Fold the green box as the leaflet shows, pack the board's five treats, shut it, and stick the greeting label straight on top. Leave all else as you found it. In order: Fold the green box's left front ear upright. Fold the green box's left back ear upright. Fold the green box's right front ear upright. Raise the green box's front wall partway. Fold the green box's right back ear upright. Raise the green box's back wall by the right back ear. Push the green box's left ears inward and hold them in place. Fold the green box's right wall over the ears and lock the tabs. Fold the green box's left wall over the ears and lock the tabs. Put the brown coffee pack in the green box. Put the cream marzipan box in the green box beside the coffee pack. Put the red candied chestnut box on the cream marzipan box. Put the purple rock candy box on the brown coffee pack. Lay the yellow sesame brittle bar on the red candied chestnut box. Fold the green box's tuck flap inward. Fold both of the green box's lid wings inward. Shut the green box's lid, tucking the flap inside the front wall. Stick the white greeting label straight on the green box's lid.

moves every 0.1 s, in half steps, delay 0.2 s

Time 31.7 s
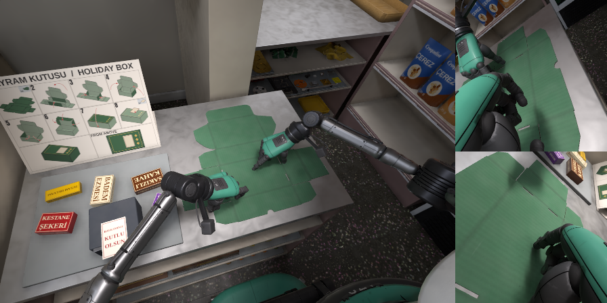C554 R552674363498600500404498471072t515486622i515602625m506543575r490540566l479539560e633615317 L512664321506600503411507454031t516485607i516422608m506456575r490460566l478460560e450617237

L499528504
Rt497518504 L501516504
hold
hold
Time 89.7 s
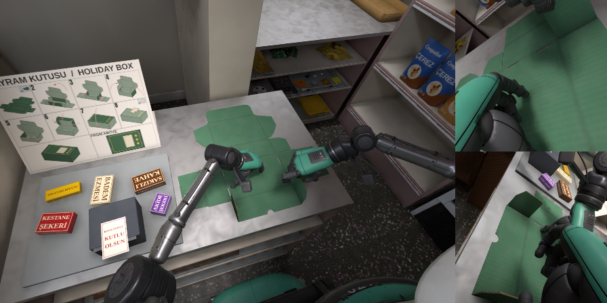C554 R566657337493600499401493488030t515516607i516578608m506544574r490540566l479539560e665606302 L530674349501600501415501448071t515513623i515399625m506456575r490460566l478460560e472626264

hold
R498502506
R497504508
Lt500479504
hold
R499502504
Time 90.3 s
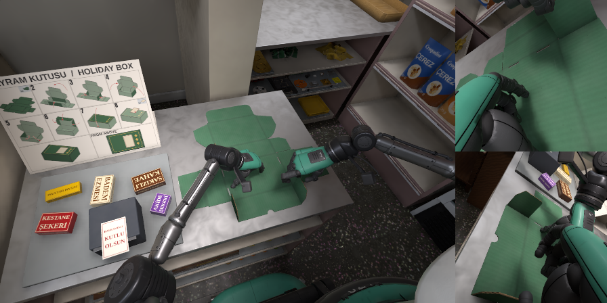C554 R566657337493600499401493488030t515516607i516578608m506544574r490540566l479539560e665606302 L530674350501600502415501448070t515513623i515399625m506456575r490460566l478460560e472626264

hold
hold
hold
hold
hold
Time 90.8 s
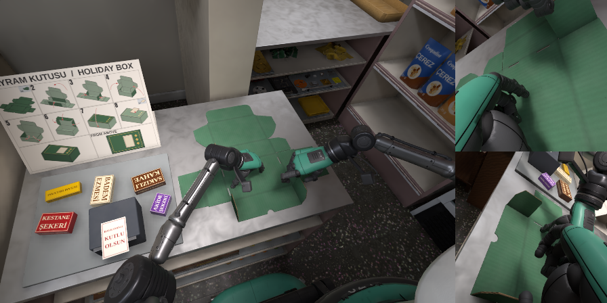C554 R566657337493600499401493488030t515516607i516578608m506544574r490540566l479539560e665606302 L530674350501600501415501448071t515513623i515399625m506456575r490460566l478460560e472626264

R494498498499526497500
R489496490499554497500 Lt499478505
R487494483499566497500
R487494483498568499500 Lt499477505
R485496487498568499500
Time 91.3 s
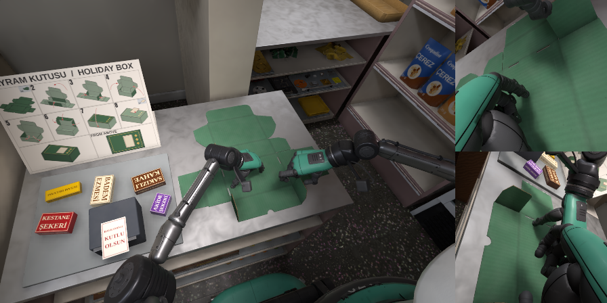C554 R565656336494600500401494511030t515516607i516578608m506544574r490540566l479539560e666605300 L530674350501600501415501448071t515513623i515399625m506456575r490460566l478460560e472626264

R487500487498568499500
R489506490498568499500 Lt500478504
R489510490500570500500
R492516491501570498500 Lt500479504
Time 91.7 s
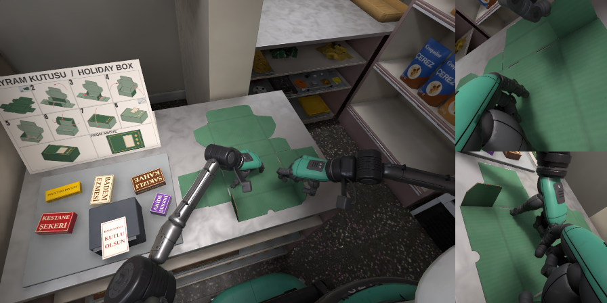C554 R562656331496600502420495560030t515516607i516578608m506544574r490540566l479539560e667609297 L530674349501600501415501448070t515513623i515399625m506456575r490460566l478460560e472626264

R494524492499568497500
R496544492498564499500
R496562494498556499500
R497574497499534497500
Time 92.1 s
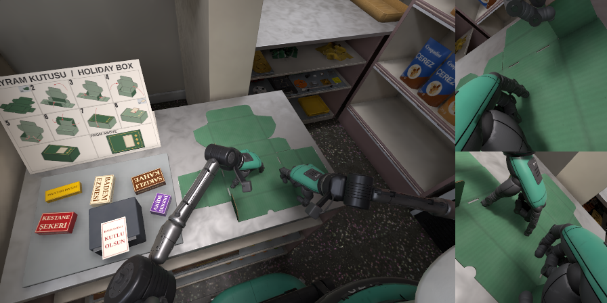C554 R561659329497600504452495587030t515516607i516578608m506544574r490540566l479539560e660619295 L530674350500600501415501448070t515513623i515399625m506456575r490460566l478460560e472626264

R497574501499514497500
R501558503 Lt499479504
R501538503 Lt499480504
R499520502
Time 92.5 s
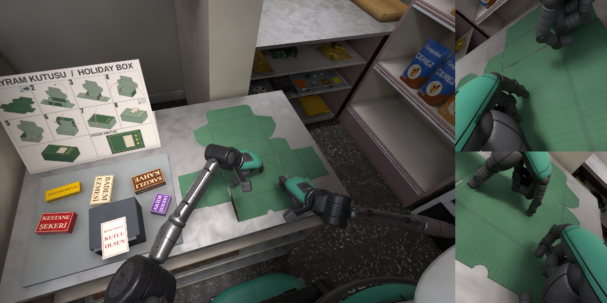C554 R561673328498600504471495596030t515516607i516578608m506544574r490540566l479539560e654628290 L530674350500600501415501448070t515513623i515399625m506456575r490460566l478460560e472626264

Lt499481504
Lt499482504
hold
Lt499483504
hold
Lt499483504
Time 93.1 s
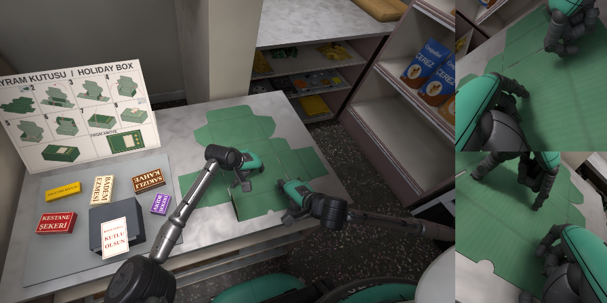C554 R561676328499600504471495596030t515516607i516578608m506544574r490540566l479539560e654629289 L530674350501600502415502448071t515513623i515400625m506456575r490460566l478460560e472626264

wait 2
R501506503 Lt499484504
R500510500
R500510500
R499508502500500500500
R499508504e501496504
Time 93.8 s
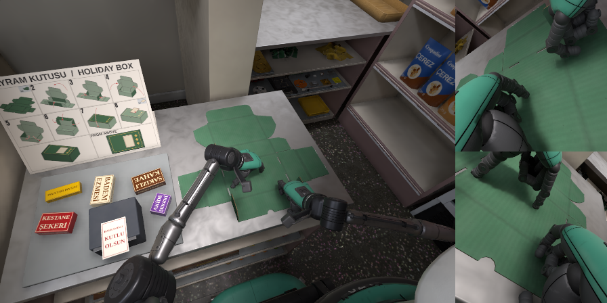C554 R561677328499600504471495596030t515516607i516578608m506544574r490540566l479539560e654629288 L530674350501600502415502448071t515514622i515400625m506456575r490460566l478460560e472626264

R499510504
R499502504
Rt501499500 Lt499483504
hold
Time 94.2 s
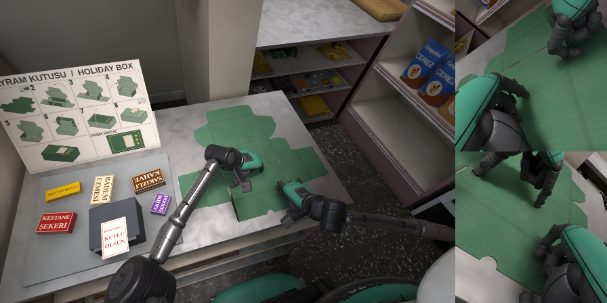C554 R561678328499600505471495596030t515516607i516578608m506544574r490540566l479539560e654629289 L530674350501600502415502448071t515514622i515400625m506456575r490460566l478460560e472626264

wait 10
Rt499500500
hold
hold
Lt500484504
Rt500499500
hold
hold
hold
hold
hold
hold
hold
hold
hold
R499504510t501500500
R497506516
R493506521502500501500
R492504523
